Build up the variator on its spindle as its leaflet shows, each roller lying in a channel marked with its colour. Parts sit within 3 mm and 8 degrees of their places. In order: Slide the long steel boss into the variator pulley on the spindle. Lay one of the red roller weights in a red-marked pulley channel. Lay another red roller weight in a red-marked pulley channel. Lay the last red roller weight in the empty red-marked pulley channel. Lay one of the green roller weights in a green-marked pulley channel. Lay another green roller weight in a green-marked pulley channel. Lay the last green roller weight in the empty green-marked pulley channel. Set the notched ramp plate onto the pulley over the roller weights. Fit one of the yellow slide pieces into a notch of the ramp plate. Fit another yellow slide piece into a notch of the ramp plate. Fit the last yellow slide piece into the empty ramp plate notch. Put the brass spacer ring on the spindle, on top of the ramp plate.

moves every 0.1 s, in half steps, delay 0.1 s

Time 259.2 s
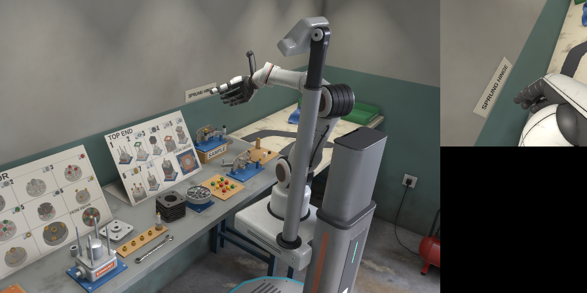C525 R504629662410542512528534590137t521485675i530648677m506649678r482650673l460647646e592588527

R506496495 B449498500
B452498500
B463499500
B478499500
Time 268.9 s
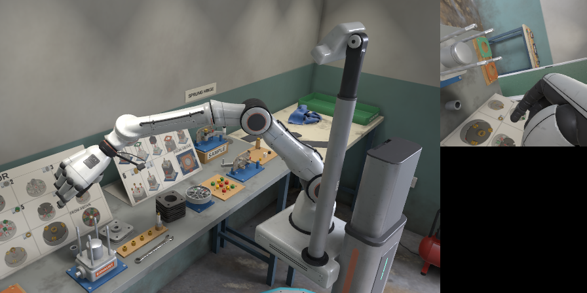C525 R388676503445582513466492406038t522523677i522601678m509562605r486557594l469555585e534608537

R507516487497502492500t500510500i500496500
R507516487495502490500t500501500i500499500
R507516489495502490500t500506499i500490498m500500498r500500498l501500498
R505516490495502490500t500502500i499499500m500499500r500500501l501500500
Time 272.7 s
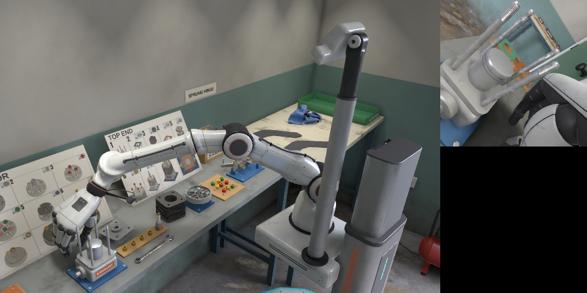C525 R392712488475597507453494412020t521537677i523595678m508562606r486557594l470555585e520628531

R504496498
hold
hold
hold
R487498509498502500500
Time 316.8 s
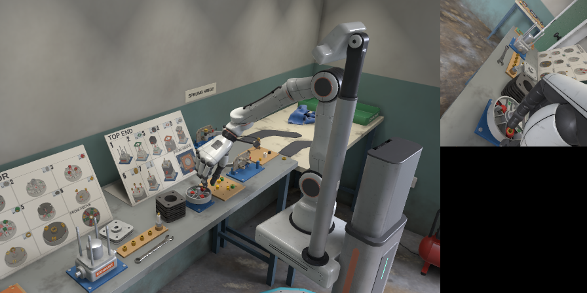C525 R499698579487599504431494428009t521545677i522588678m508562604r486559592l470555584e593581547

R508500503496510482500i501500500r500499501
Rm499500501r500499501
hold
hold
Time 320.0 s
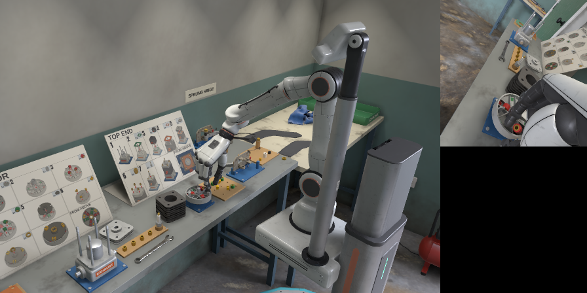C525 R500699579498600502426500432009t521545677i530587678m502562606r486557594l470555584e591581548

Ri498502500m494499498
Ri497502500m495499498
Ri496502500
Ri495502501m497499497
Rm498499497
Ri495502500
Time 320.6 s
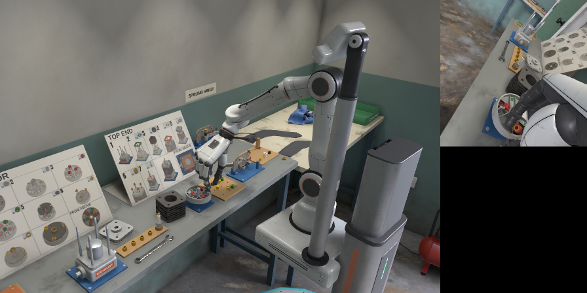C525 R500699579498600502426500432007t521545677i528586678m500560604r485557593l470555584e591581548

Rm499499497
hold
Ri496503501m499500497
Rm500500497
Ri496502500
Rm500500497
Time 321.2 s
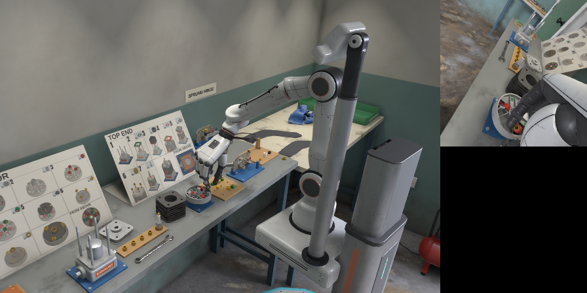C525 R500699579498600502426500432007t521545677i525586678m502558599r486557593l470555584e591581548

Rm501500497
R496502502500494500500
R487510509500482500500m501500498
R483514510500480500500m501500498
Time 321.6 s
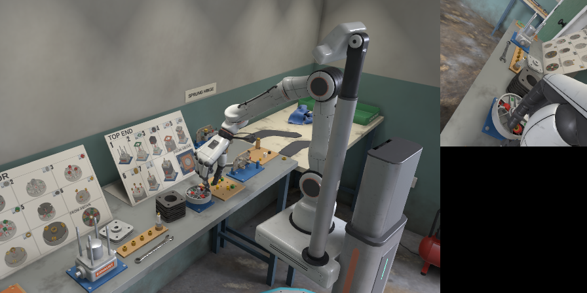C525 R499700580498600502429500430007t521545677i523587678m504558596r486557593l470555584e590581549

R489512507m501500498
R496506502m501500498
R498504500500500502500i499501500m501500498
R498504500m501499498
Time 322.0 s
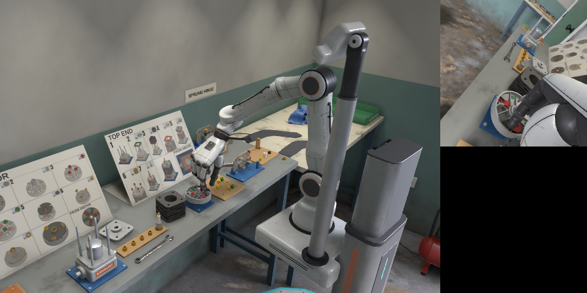C525 R497702581498600502434500425007t521545677i523587678m506558593r486557593l470555584e585582553

hold
R504496500m501499499
R510486497i500501500
R514480497m501500500
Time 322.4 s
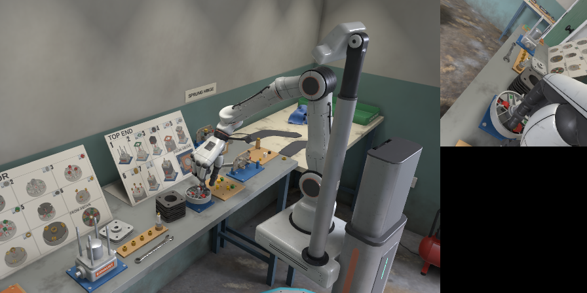C525 R497702581497600502434499425007t521545677i522588678m507557591r486557593l470555584e585582553

R512484497
R506490497
hold
R502498500
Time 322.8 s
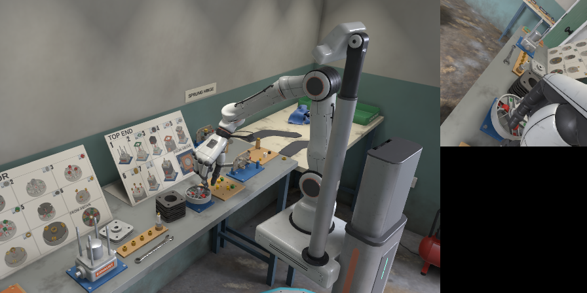C525 R499699580497600502434500425006t521545677i522588678m508557591r486557593l470555584e587582551

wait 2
R505482508502494502500
R506470518505486506500
R511480537507472513500
R517500553508458519500
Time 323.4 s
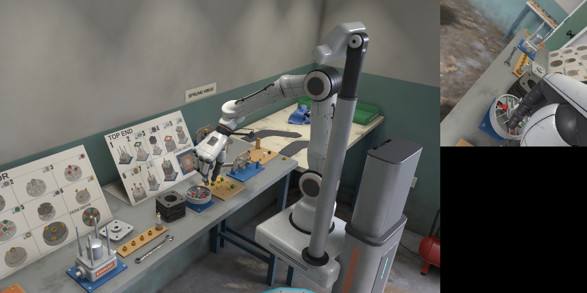C525 R499696582495600504438500422006t521545677i522588678m508557591r486557593l470555584e588581551

R518510561508454523500
R518514565510452525500
R518516565510454527500
R518516561508458527500
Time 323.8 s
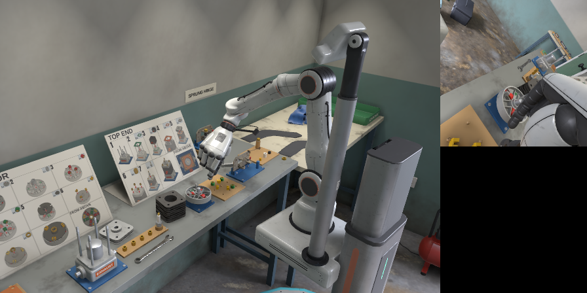C525 R501696595475597505468497405006t521545677i522588678m508557591r486557593l470555584e584583558

R514522545506468522500
R509528529505480514500
R505520514505492506500
hold
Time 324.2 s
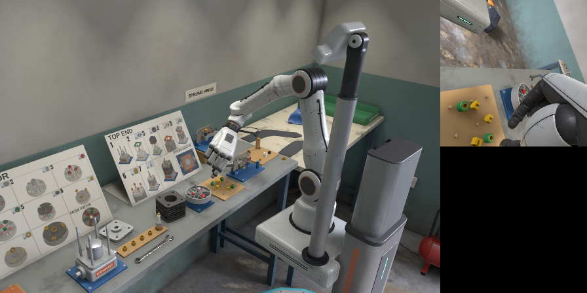C525 R503701605458591501492497400007t521545677i522588678m508557591r486557593l470555584e580586567

R502498498502500498500
hold
hold
R502518500
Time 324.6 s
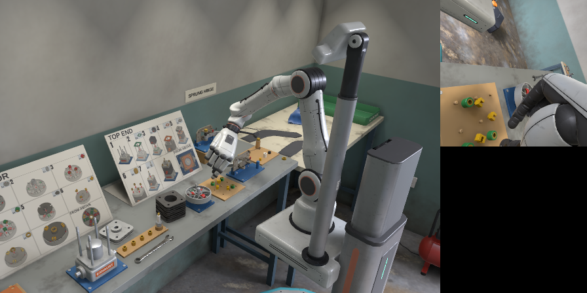C525 R503702605458591502493499400007t521545677i522588678m508557591r486557593l470555584e580586567

R500536500
R500540500
R500530500
R502522500
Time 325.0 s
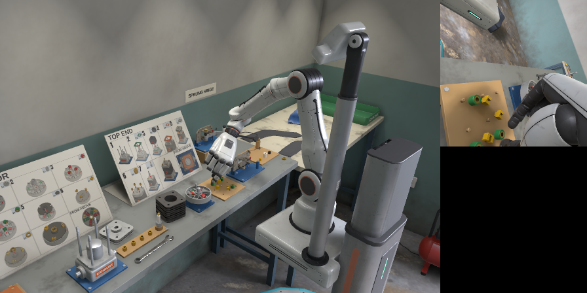C525 R503708605458591501493498400007t521545677i522588678m508557591r486557593l470555584e578587570

R502518500500500500500
hold
hold
R502498498
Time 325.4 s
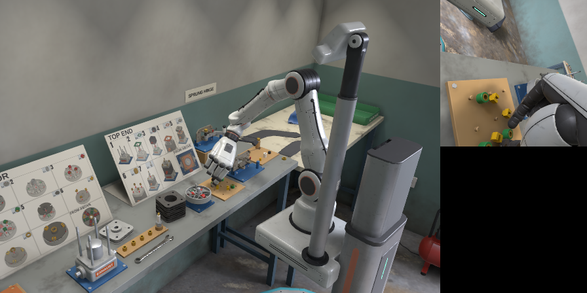C525 R503712605458591501493498400006t521545677i522588678m508557591r486557593l470555584e576588572

hold
hold
R502498500
Rt501505500i500497501m501505515
hold
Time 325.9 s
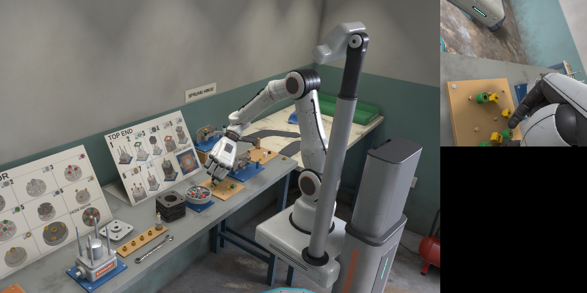C525 R503712605458591501493498400006t521545677i522588678m508557591r486557593l470555584e576588572

Rt500505500i500495500
Ri500496499
Rt500505498i500494498m500500497r500500498l501501498
Rt501506498i501494498m500499495r500500496l501501496
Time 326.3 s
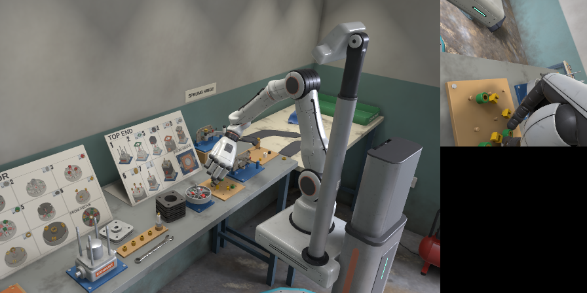C525 R503712605458591501493498400003t521549677i522584678m509562605r486557593l470555584e576588572

R502488496498502498500t501507498i501494498r500500496
R499466492498508496500m500500495r500500496l501501496
R494456480493518491500m500500495r500500496l500501497
R491464463484530483500t501507498m500500496r500501496l500501497
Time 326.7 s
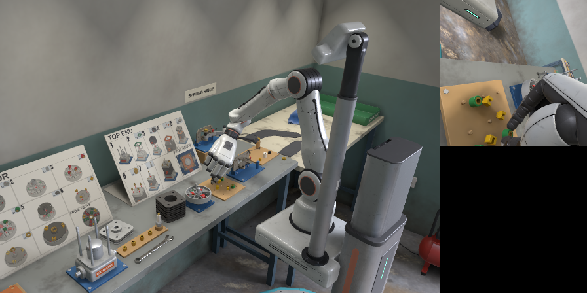C525 R503707604460592502489497401002t521549677i523583678m509562599r486557588l470557579e578587570

R488474455480540478500t501508498i501494499m500500496r500501496l500501497
R488478453478542476500t501509498i501493499m500500496r500501496l500501497
R488478453476544476500i501493498m500500496r500501496l500501497
R490480455474544476500m500501496l500501497
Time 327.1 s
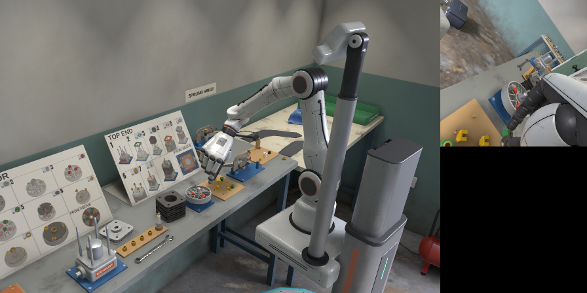C525 R501702594477597497459488410002t521550677i523584679m509562594r486558583l469558575e580585564

R488480457474542478500m500501497r500502498
R490482457474542478500
R490482459474542478500m500501498r499502498
R490482461472542478500
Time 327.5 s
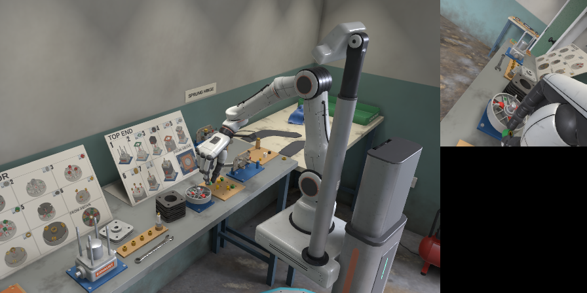C525 R499698584493598484430483431002t521550677i523584678m509563590r486560580l469559573e582583559

R491488463472538478500
R493498466476534482500
R496510476483526487500
R499520490491512495500
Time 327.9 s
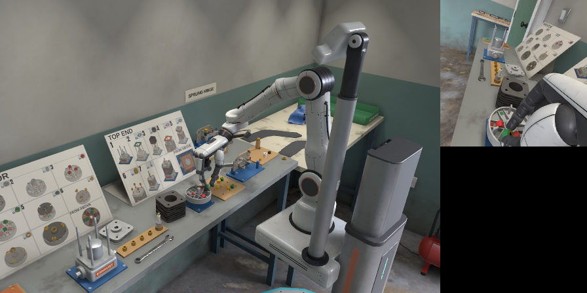C525 R497697575501594466411485456002t521550677i523584678m509564589r485561580l469559572e584583557

R502522498
hold
hold
hold
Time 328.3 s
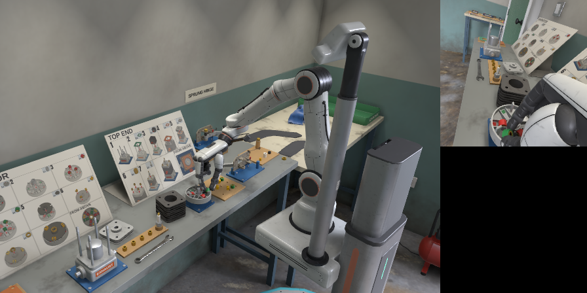C525 R497700574502593464410486460002t521550677i523584678m509564589r485561580l469559572e582583558

Rt500504499i500496499
Rt499500500i500499500
Rt500499500i500501500
Rt500498500i500502500
Rt501498500i500502500
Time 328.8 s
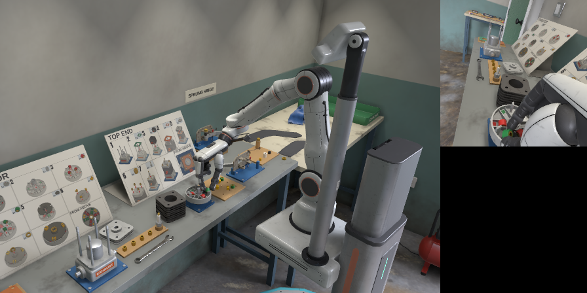C525 R497700574501593464410486460004t521549677i523585679m509564589r485561580l469559572e582583558

Rt501498500i500503500
Rt500497500m500500503r500498503l500499502
Ri499502500m500498510r500497509l500499505
Ri499501500
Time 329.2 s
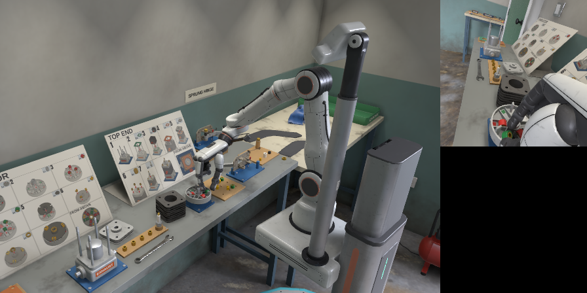C525 R497700575501593464410486459009t521546677i523587678m509563591r486559582l468558574e582583558

Rm500499507l501500504
Ri499501500r500500502
Rl501499502
R500496502i499502500
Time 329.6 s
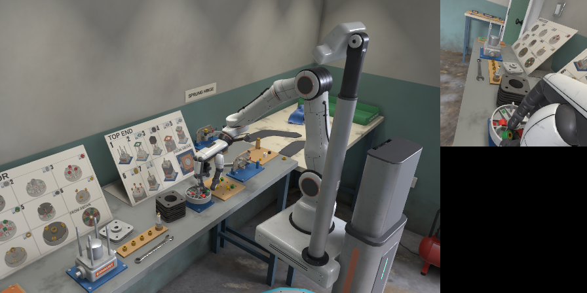C525 R497700575501593464410486459009t521545677i522587678m509562600r486558589l469558579e582583558

R501488506502498500500
R503486514508492497500l501499501
R506492522513480493500m500500501r500500501l500499502
R508498525517474490500i500499500m499500503r500500503l500500502
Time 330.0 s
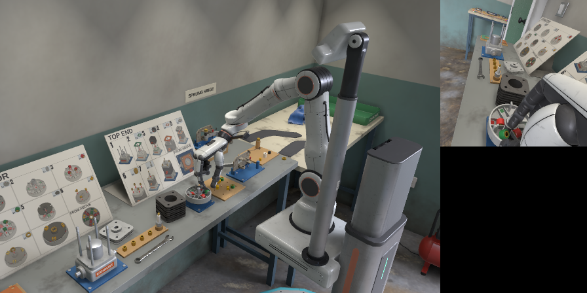C525 R497698577504595468411489455009t521545677i522589678m509562600r486558589l469557580e583583558

R508500525519474490500l500500502
R508498517515480493500m500500503r500500503l501500502
Rm500500503
R502500500502498500500m499500502l501499502
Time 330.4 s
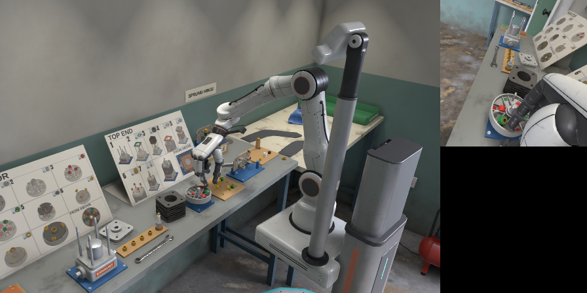C525 R499699582515597480420500440009t521545677i522588678m509562604r486557593l469556583e580584559

R502500500
Ri501500500
R502502498
R501512492
R501516490
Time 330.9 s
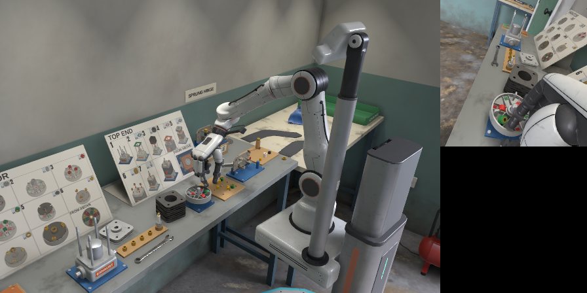C525 R499699582514597481420500440009t521545677i523588678m508562605r486557594l470555584e579584559

R501510492
R502506496
R504504496
R504504496
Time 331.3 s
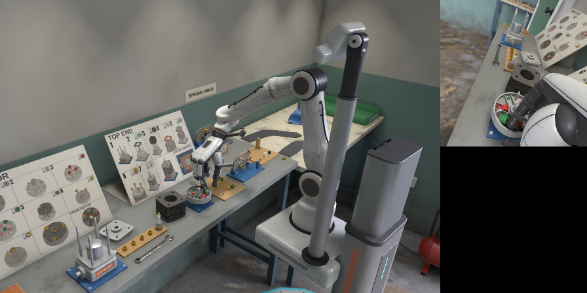C525 R499702580515597481420500440009t521545677i523588678m508562605r486557594l470555584e579584560

Rm499500500
R502502498
R504502496i499502500
Rm499500500
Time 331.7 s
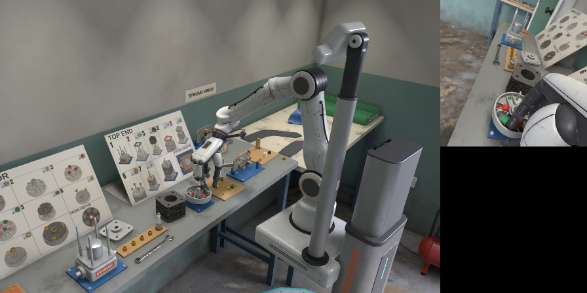C525 R499702580514597480420500440008t521545677i523586678m507562605r486557594l470555584e579584559

R504498496i499503501
R502492500i499504501
R499486508m499500500
R497482514i500501500
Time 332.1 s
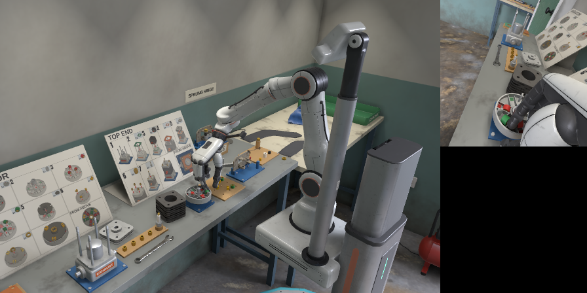C525 R499702579514597480420500440009t521545677i523588678m507562605r486557594l470555584e579584559

R499486512i502500500m499500500
R501492506i502500500m498500500
Ri502500500
hold
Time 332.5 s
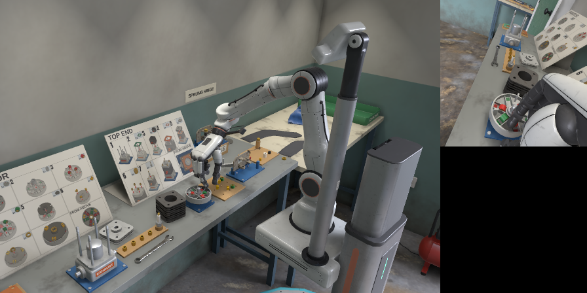C525 R499699582514597480420500440009t521545677i525588678m506562606r486557594l470555584e579584559

R502498500i501501500
Rm499500500
R505488506500502500500
R507472515500508500500i500501500m498500500
R513472537500520500500
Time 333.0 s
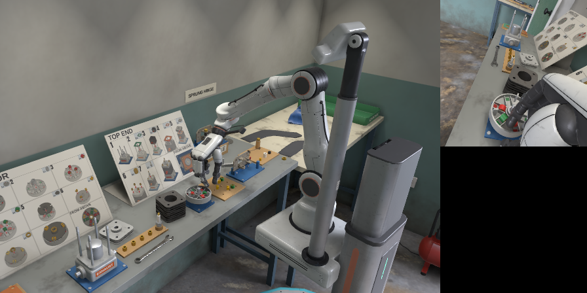C525 R499698582515597480420500440009t521545677i527587678m504562606r486557594l470555584e580584559

R524490566502536500500i501501500
R534506589502548500500m498499499
R539510599502552500500i501502501
R539512601504552498500m498499499
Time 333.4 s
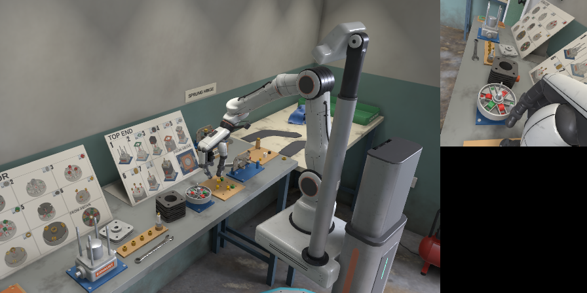C525 R503696595509597478407500462009t521545677i528586678m503563606r486557594l470555584e585583558

R539512603506554497500i501502500
R532516585506544497500
R523524558506530499500
R513524529506516499500
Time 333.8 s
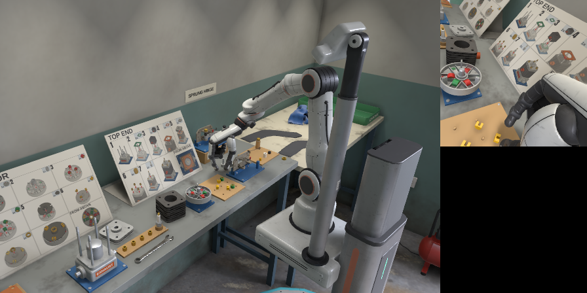C525 R511699618501597477400501502009t521545677i530587678m502562606r486557594l470555584e588583561

R507512509m499500500
R502502500
hold
hold
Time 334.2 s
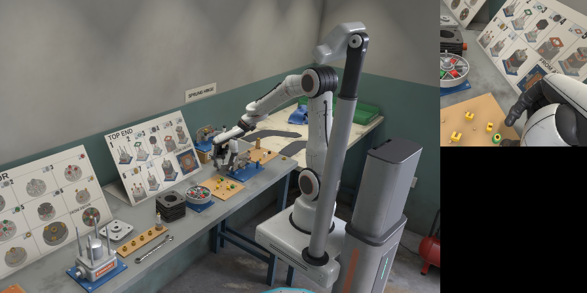C525 R512702620500598478400501506009t521545677i530588678m502562606r486557594l470555584e588583561

hold
hold
R500498498
hold
hold
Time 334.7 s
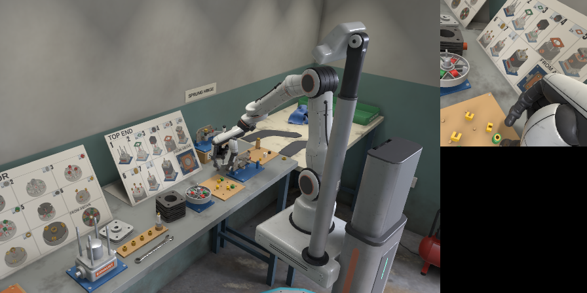C525 R512702620500598479400502506009t521545677i530588678m502562606r486557594l470555584e588583561

hold
Ri498501500m494499497
Ri496501500m495499497
hold
Ri495501501m497499497
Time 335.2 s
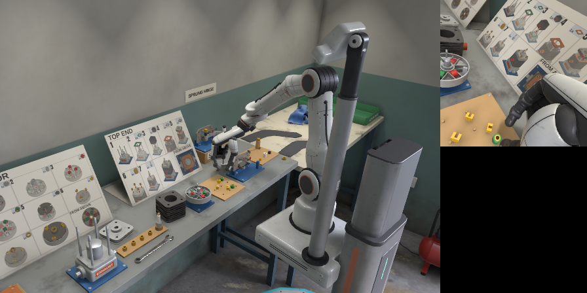C525 R512702620500598479400502506008t521545677i529587678m500560604r485558593l470555584e588583561

hold
Ri495501500m498499497
Rm499499497
hold
Ri496501500m499500497
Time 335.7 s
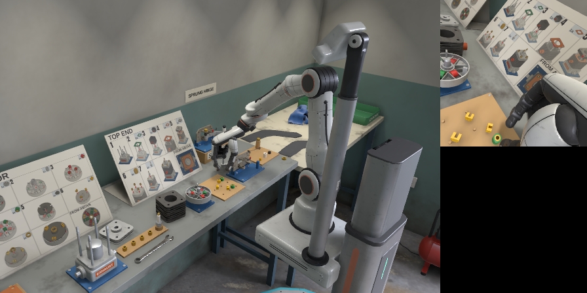C525 R512702620500598479400502506007t521545677i527587678m500558601r485557593l470555584e588583561

Rm500500497
Rm500500497
Rm500500497
R502502498i497500500m501500497
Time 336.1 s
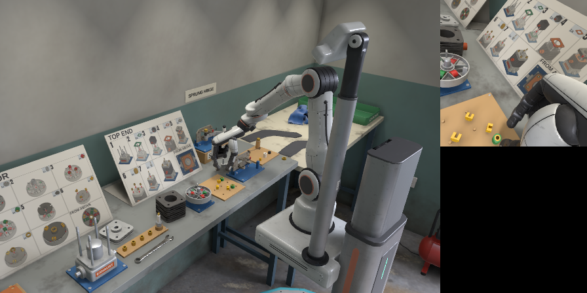C525 R512702620500598479400502506007t521545677i524588678m502557597r486557593l470555584e588583561

R501518492
R501534486m501500498
R499538486500502500500m501500498
R501532490m501500498
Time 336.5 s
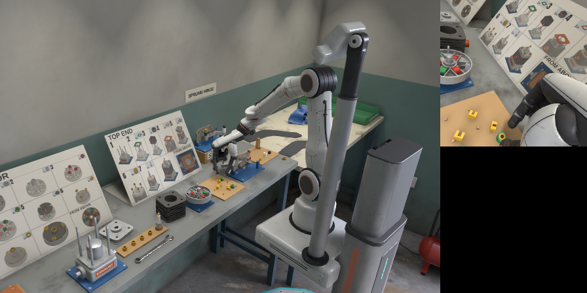C525 R512707618500598479400502506007t521545677i522589679m503557593r486557593l470555585e587583562

R502524496500500500500m501500498
R502518500
R502510500m501501499
hold
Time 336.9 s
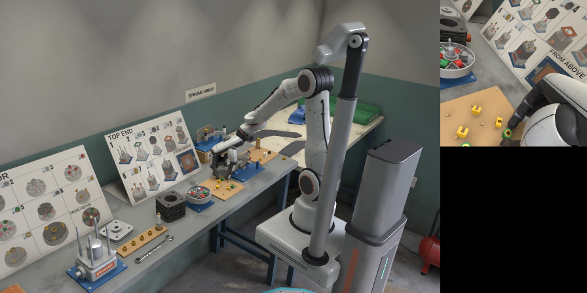C525 R511712617501598479400502507007t521545677i522588678m505557591r486557593l470555585e585584564

hold
Rt500506500i500494500m503505515
hold
Rt500506500i501493500m502504512
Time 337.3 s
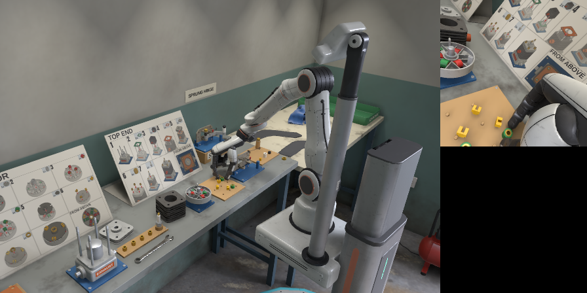C525 R511712617500598479400502507004t521548677i522587679m508559598r486557594l470555585e585584564

Rt501504498i501495498m501501503
Rt501507497i502491497m500500496r500500496l500501497
Ri501493498l501501496
R499486494502498500500t500506499i500495499m500500495r500500496
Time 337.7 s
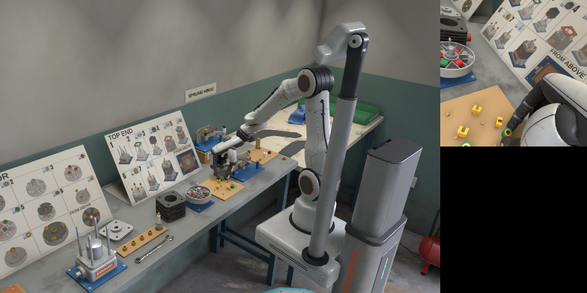C525 R512712617500598479400502507002t522549676i523583678m509562603r486558591l470556583e585584564

R495464486504492502500t500504499i500497499m500500496r500500496l501501497
R487454469512480503500m500500496r500501496l500501497
R477458446521464506500
R471468428525454508500
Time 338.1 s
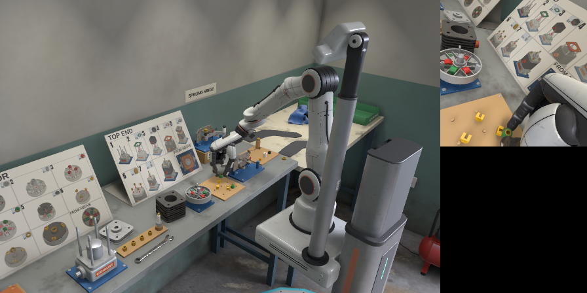C525 R509705613501599486400500496003t521549676i522584679m509562598r486558586l470557578e587583559

R471472424527450510500
R471474424527448512500t500505499i501495499m500500499
R473474426525450514500t500506499i501494498m500500498r500501499l500500499
R473474426523450514500m500500497r500501498l500501498
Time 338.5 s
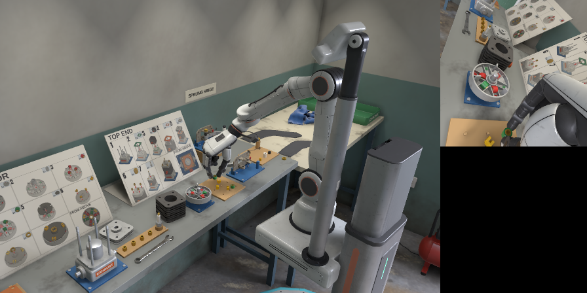C525 R502700598495600507409498459003t521549676i523584679m509562597r486558586l470557578e593581548

R473476426523450514500t501507498i501493498m500501496r500501497l500501497
R473478428523450514500t501509498m500501496r500501497l501501497
R473478428524448516500m500501496r499501497l500501497
R474480430522448516500t500508498r499501497
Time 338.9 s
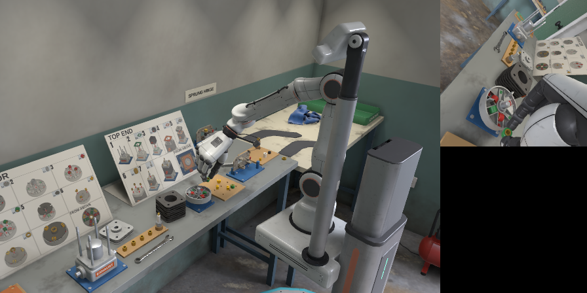C525 R496694583480596522431502428003t522550677i523584678m509564592r486560582l469559574e599581541

R473482428522448516500m500500498r499501498
R473488428522450516500
R474496430520450516500
R479512444515458515500
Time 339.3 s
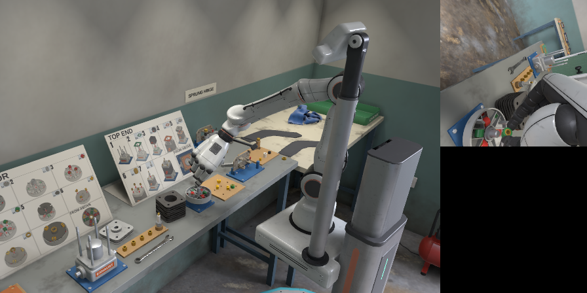C525 R488691565457586527466512407003t521550677i523584679m509564590r485560580l469559573e604581539

R487534467507474509500
R495544488500488504500
R500542498
R502528500
